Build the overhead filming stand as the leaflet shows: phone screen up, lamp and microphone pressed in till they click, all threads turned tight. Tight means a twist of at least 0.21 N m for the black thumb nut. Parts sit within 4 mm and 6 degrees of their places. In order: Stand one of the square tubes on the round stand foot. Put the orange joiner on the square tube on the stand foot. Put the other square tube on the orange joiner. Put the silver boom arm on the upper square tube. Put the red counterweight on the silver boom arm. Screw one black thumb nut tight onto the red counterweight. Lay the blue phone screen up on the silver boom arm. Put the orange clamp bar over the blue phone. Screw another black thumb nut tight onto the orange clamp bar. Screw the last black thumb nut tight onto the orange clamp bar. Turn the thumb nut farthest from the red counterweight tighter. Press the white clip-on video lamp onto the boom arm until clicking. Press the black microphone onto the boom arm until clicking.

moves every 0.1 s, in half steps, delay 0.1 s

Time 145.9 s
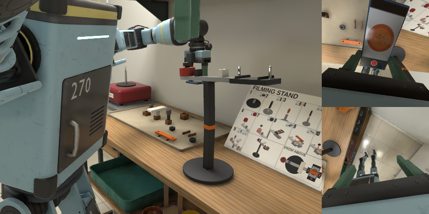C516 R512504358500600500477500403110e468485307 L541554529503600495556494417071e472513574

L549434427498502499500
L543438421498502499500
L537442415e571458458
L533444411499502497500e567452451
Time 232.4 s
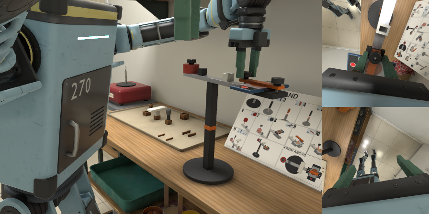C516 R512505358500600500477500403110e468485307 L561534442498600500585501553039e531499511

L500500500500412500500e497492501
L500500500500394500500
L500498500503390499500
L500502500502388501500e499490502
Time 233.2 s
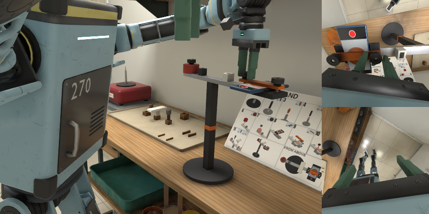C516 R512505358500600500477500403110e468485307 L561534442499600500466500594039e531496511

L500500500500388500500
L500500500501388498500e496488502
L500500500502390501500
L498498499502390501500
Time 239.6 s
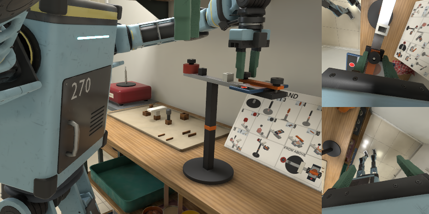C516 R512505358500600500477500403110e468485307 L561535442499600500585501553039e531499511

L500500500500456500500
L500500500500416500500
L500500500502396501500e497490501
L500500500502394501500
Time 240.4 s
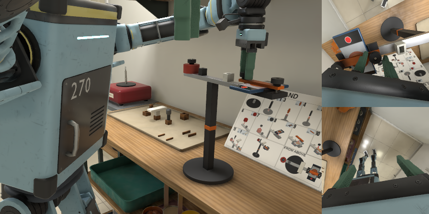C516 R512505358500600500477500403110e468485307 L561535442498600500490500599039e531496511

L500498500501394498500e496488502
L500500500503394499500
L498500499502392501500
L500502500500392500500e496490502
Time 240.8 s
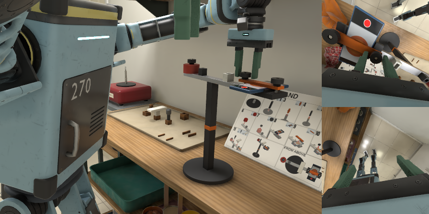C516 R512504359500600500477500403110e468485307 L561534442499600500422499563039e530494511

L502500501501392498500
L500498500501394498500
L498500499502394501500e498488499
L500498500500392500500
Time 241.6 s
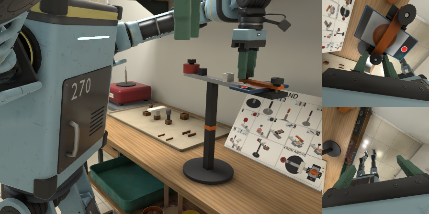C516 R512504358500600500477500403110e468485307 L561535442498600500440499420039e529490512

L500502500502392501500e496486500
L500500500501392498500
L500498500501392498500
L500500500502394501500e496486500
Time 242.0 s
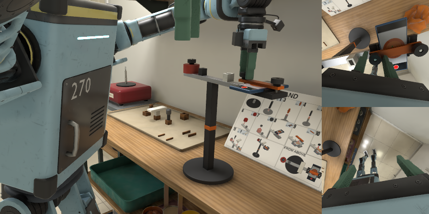C516 R512505358500600500477500403110e468485307 L561535442499600500515500401039e528487511

L500500500500394500500
L500500500501392498500
L500498500503392499500e492482498
L498500499502400501500
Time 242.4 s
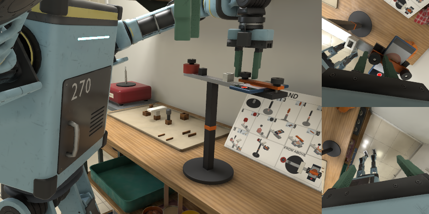C516 R512505358500600500477500403110e468486307 L561535442499600500581501442039e527484512

L499500497500438500500
L500502500500478500500
hold
L500500500500500500461
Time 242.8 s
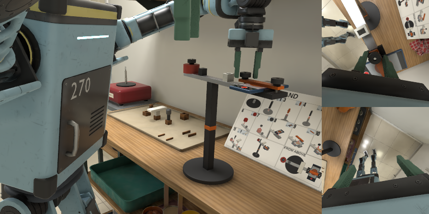C516 R512505358500600500477500403110e468485307 L561535442498600500599502486039e527482511

hold
L500500500
hold
L500500500500508500500
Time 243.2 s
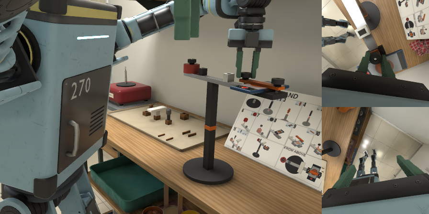C516 R512505358500600500477500403110e468485307 L561535442498600500599502486029e527482511

L500500500500546500500
L500500500498586499500e503510502
L500500500498604499500
L501500498497608501500
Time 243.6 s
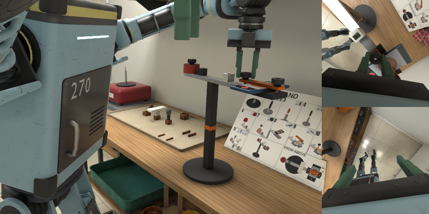C516 R512505358500600500477500403110e468485307 L561535442498600500589502455029e527483511

L503500499499608502500e504514500
L503500499497608501500
L500500500497608501500
L500500500498610499500e503512502
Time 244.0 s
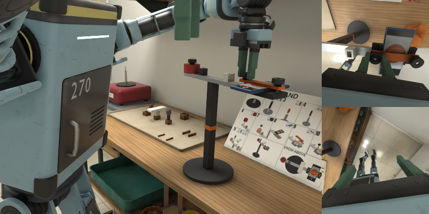C516 R512505358500600500477500403110e468485307 L561535442498600500530501405029e528487511

L500500500498610499500
L500500500497608501500
L500500500497608501500e503512502
L500500500497608501500
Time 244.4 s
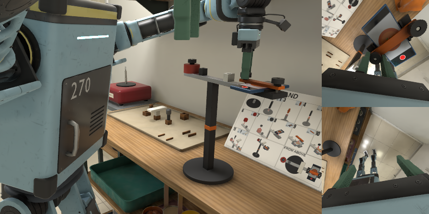C516 R512505358500600500477500403110e468485307 L561535442499600500452500413029e529490511

L501500498497608501500
L500500500499610502500e503510499
L500500500499610502500
L498500499499604502500
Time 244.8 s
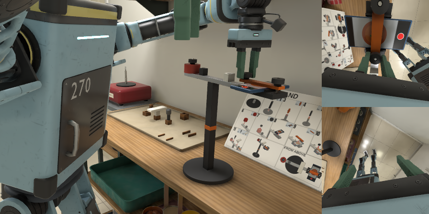C516 R512505358500600500477500403110e468485307 L561535442499600500403499475029e530492512

L498500499500586500500e501506498
L500500500500566500500
L500500500499554502500
L500500500501552503500
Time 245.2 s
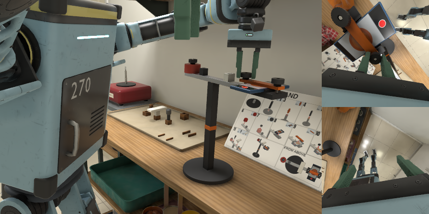C516 R512504358500600500477500403110e468485307 L561535442499600500408499538029e530494512

L500500500500552500500
L500500500500552500500
L500500500499552502500e500498500
L500500500499552502500
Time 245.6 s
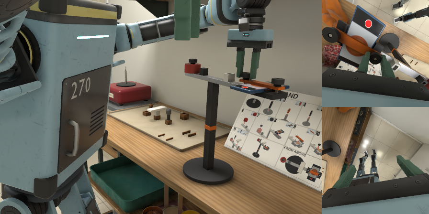C516 R512505358500600500477500403110e468485307 L561535442499600500429499570029e530496511

L500498500500552500500
L500498500500554500500
L500500500500554500500
L500500500502552501500
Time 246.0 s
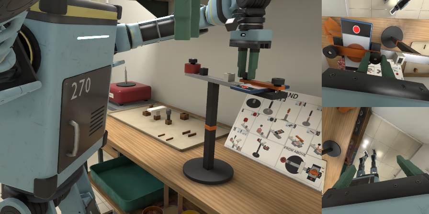C516 R512505358500600500477500403110e468485307 L561535442499600500462500592029e531496511

L500500500502552501500
L499498502500552500500
L499498502500552500500e500498500
L500500500502552501500
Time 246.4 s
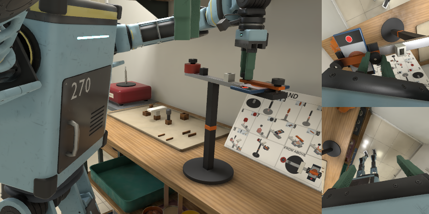C516 R512505358500600500477500403110e468485307 L561535442499600499500501600029e531498511

L500500500502554501500
L500500500502552501500
L500500500500538500500
L500500500500500500500
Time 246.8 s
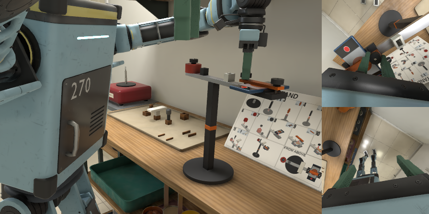C516 R512505358500600500477500403110e468485307 L561535441498600500537501593029e531498511

hold
hold
hold
hold
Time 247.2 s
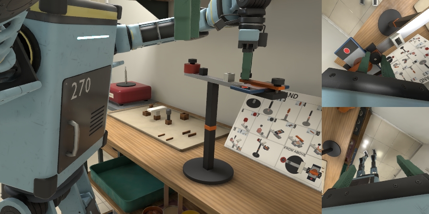C516 R512505358500600500477500403110e468485307 L561535441498600500537501593029e531498511

L500500500499502502500
L500500500499512502500
L500500500500520500500
L500500500500516500500
hold
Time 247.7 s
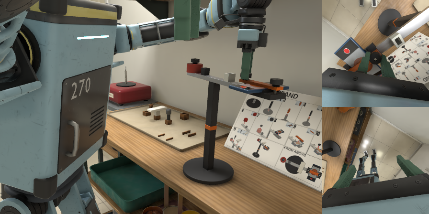C516 R512505358500600500477500403110e468485307 L561535441497600499544502590029e531499511

hold
L502500501501496498500
L502500501501490498517
hold
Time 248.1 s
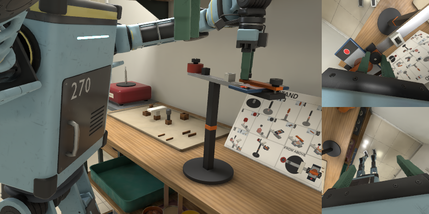C516 R512505358500600500477500403110e468485307 L561535441498600499544502590029e531499511

hold
hold
L500496500
L500478500e497474498
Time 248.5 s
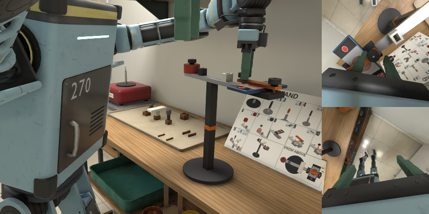C516 R512505358500600500477500403110e468485307 L561535441498600499542501591046e531499511

L501458498500498500500e491454495
L506454490500484500500e494458483
L513462477500470500500
L523474465502464501500
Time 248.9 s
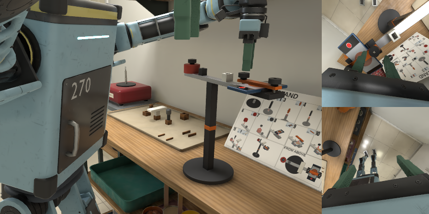C516 R512504359500600500477500403110e468485307 L562528441498600499537501593046e530492509

L529476454500462500503
L530484448500462500500
L529490450500464500500
L528500452501464498500
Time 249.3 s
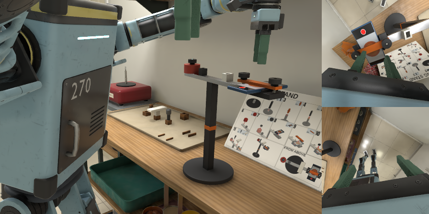C516 R512505358500600500477500403110e468485307 L567523432498600499510501599049e531489497

L526510455501462498500
L526526459501462498500
L523532467498466499500
L514524480498480499500
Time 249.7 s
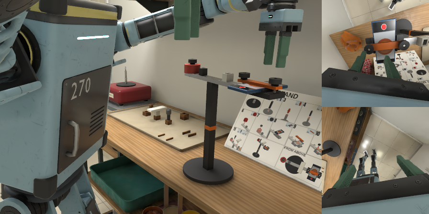C516 R512505358500600500477500403110e468485307 L573525422498600500482500598049e530489484

hold
L500500500
hold
L498502499
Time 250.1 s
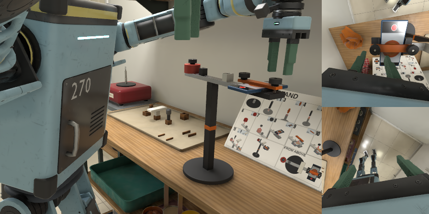C516 R512504358500600500477500403110e468485307 L575528419499600499473501596049e530491481

L491506492e500494500
L485512487503502499500
L487516490
L493522496
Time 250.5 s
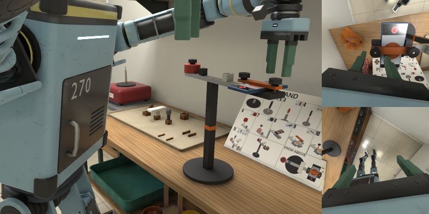C516 R512504358500600500477500403110e468485307 L573529418499600500474500597049e530490481

L500522500
L502520501
hold
L500504500
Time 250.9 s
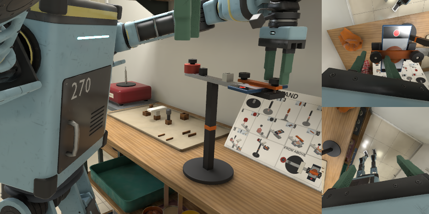C516 R512505358500600500477500403110e468485307 L572534418499600500474500597049e531492482

hold
hold
L500500500500500500490
hold
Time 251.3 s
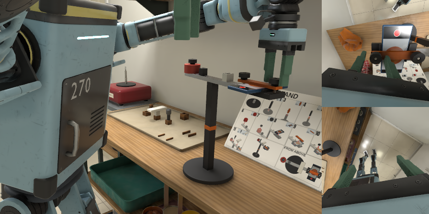C516 R512505358500600500477500403110e468485307 L572534417499600500474500597043e531493482

hold
hold
L500500500500492500500
L500500500500454500500
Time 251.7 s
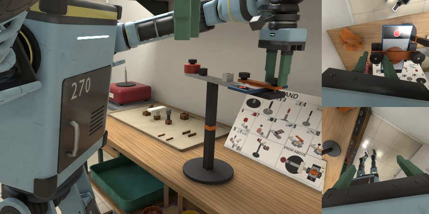C516 R512505358500600500477500403110e468485307 L572534417499600500474500597039e531493482

L500500500500416500500
L500500500501398498500e498490503
L500500500501392498500
L500498500500392500500
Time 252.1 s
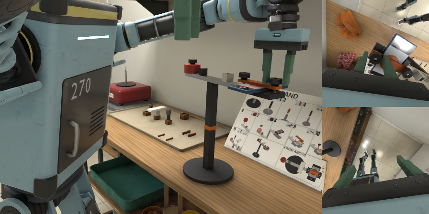C516 R512505358500600500477500403110e468485307 L572534417500600500423500564039e531492482

L500498500500392500500e497492501
L500500500500392500500
L500500500500392500500
L500502500500392500500e496492500
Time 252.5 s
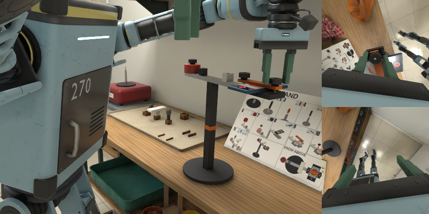C516 R512505358500600500477500403110e468486307 L572534417500600500401500489039e531491482

L500502500500392500500
L500498500500394500500
L499502502499394502500e500492500
L500500500500392500500
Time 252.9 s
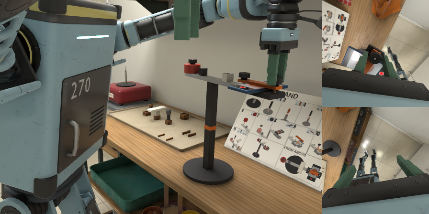C516 R512505358500600500477500403110e468485307 L572534418499600500439500421039e530489482

L500498500500392500500
L498500499500392500500e497490498
L500500500500392500500
L500500500500392500500
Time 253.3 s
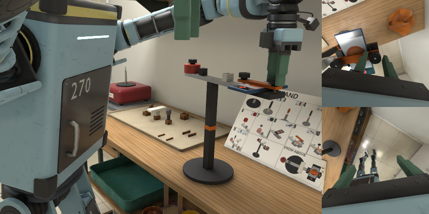C516 R512504358500600500477500403110e468485307 L572534418500600500514500401039e530487482

L500502500500400500500e498490499
L500500500500438500500
L500498500500478500500
L500498500500496500500
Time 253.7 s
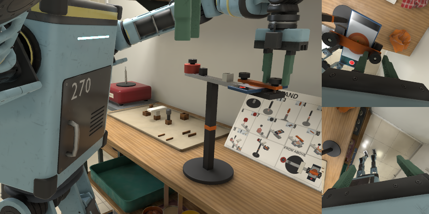C516 R512505358500600500477500403110e468486307 L572534418499600500566500425039e529485482

L500500500500500500461
hold
hold
hold
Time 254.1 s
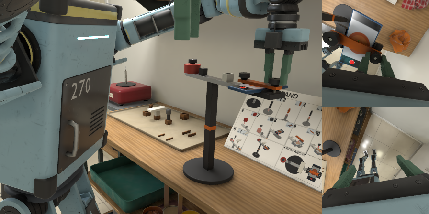C516 R512505358500600500477500403110e468485307 L572534418499600500566500425028e529485482

L500500500500508500500
L500500500500544500500
L500500500500582500500
L500500500500602500500
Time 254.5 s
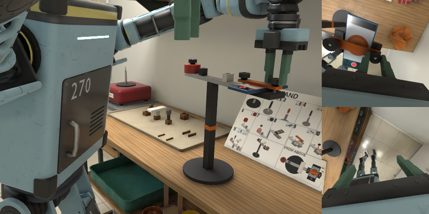C516 R512505358500600500477500403110e468485307 L572534418499600500549500413028e529486482

L500500500500604500500e502506501
L500500500500606500500
L500500500500606500500
L500500500500606500500e500506500
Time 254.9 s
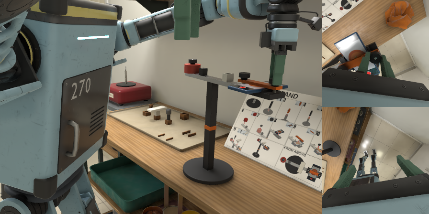C516 R512504358500600500477500403110e468485307 L572534418500600500464500407028e530489482

L503500499500606500500
L501500498500606500500
L500502500500606500500e503506499
L501500498500606500500
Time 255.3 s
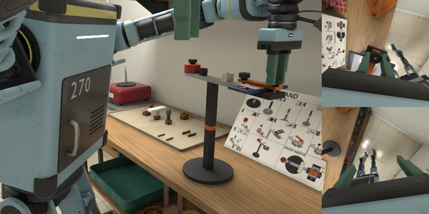C516 R512505359500600500477500403110e468485307 L572534418499600500413500451028e530490482

L500500500500600500500
L500500500500580500500
L500498500500558500500
L500500500500546500500e500496500
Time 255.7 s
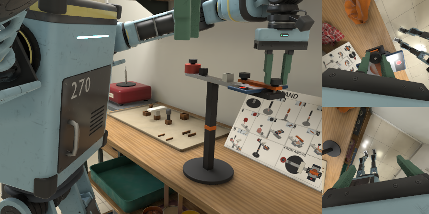C516 R512505358500600500477500403110e468485307 L572534418500600500401500514028e531491482

L500500500500542500500
L500500500500542500500
L502500501500542500500
L502500501500542500500
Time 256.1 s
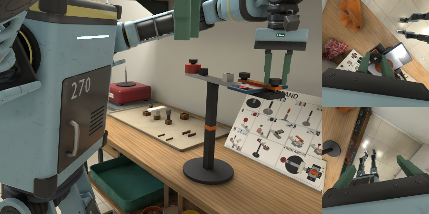C516 R512505358500600500477500403110e468485307 L572534418499600500410499544028e531491482

L500500500500542500500
L500500500500542500500
L500500500500544500500
L500500500500544500500
